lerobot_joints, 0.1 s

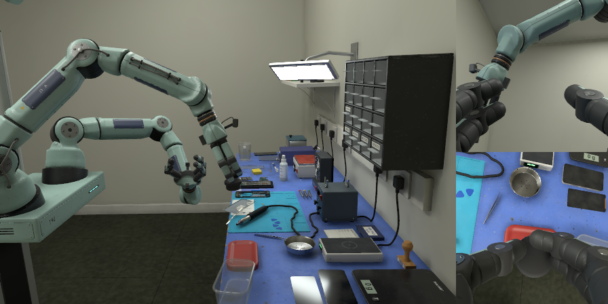R joints -49 57 -57 82 7 47 74, 760 -115 264, 41 -13 -90, 4 -99 16, 15, tips 0 -18 174, 15 7 172, -15 32 180. L joints 37 78 24 93 25 121 -111, 567 95 251, 7 -71 70, -100 -7 3, 70, tips 0 49 177, 15 -43 178, -15 -43 178. Torso joints 512. Camera 809 -1194 572, -6 97 -22, 100 5 -4
{"right_j1.pos": -49.5, "right_j2.pos": 56.6, "right_j3.pos": -57.0, "right_j4.pos": 81.6, "right_j5.pos": 6.9, "right_j6.pos": 46.8, "right_j7.pos": 73.7, "right_grip.pos": 10, "right_thumb_x.pos": 0.0, "right_thumb_y.pos": -18.2, "right_thumb_z.pos": 174.0, "right_index_x.pos": 15.2, "right_index_y.pos": 6.5, "right_index_z.pos": 172.1, "right_middle_x.pos": -15.2, "right_middle_y.pos": 31.9, "right_middle_z.pos": 179.7, "left_j1.pos": 36.8, "left_j2.pos": 77.5, "left_j3.pos": 23.6, "left_j4.pos": 93.2, "left_j5.pos": 25.1, "left_j6.pos": 121.3, "left_j7.pos": -111.5, "left_grip.pos": 46, "left_thumb_x.pos": 0.0, "left_thumb_y.pos": 49.2, "left_thumb_z.pos": 176.7, "left_index_x.pos": 15.2, "left_index_y.pos": -42.9, "left_index_z.pos": 177.9, "left_middle_x.pos": -15.2, "left_middle_y.pos": -42.9, "left_middle_z.pos": 177.9, "t1.pos": 511.8}

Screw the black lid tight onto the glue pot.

{"right_j1.pos": -55.4, "right_j2.pos": 54.5, "right_j3.pos": -59.8, "right_j4.pos": 84.2, "right_j5.pos": 4.5, "right_j6.pos": 50.4, "right_j7.pos": 75.2, "right_grip.pos": 0, "right_thumb_x.pos": 0.0, "right_thumb_y.pos": -2.6, "right_thumb_z.pos": 167.1, "right_index_x.pos": 15.2, "right_index_y.pos": 5.8, "right_index_z.pos": 171.6, "right_middle_x.pos": -15.2, "right_middle_y.pos": 5.7, "right_middle_z.pos": 171.3, "left_j1.pos": 36.8, "left_j2.pos": 87.0, "left_j3.pos": 29.1, "left_j4.pos": 88.2, "left_j5.pos": 21.1, "left_j6.pos": 125.6, "left_j7.pos": -113.2, "left_grip.pos": 43, "left_thumb_x.pos": 0.0, "left_thumb_y.pos": 45.5, "left_thumb_z.pos": 176.8, "left_index_x.pos": 15.2, "left_index_y.pos": -41.6, "left_index_z.pos": 177.9, "left_middle_x.pos": -15.2, "left_middle_y.pos": -41.6, "left_middle_z.pos": 177.9, "t1.pos": 512.5}
